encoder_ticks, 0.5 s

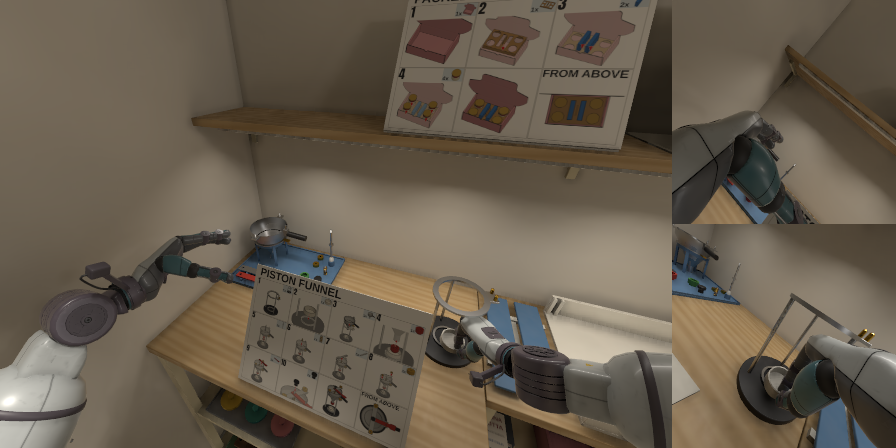R joints 82 69 -107 123 2 -47 93, 593 -276 50, 26 6 -96, 96 8 27, 0, tips 22 50 153, 25 67 155, 8 56 79. L joints 3 36 19 127 67 -43 58, 589 315 318, 45 -86 -24, -89 -44 -10, 119, tips 21 14 152, 30 -130 154, 6 -130 154. Torso joints 553. Base. Camera 139 9 696, 85 9 -52, 10 -99 0
2976,2837,827,3448,2076,1510,3107,0,22,50,153,25,67,155,8,56,79,2081,2455,2265,3498,2809,1559,2709,119,21,14,152,30,-130,154,6,-130,154,553,0,0,2048

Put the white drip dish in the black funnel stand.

2979,2813,837,3422,2094,1513,3099,0,25,66,148,28,52,149,8,55,79,2081,2455,2265,3497,2810,1560,2708,119,21,13,152,30,-130,154,6,-130,154,553,0,0,2048
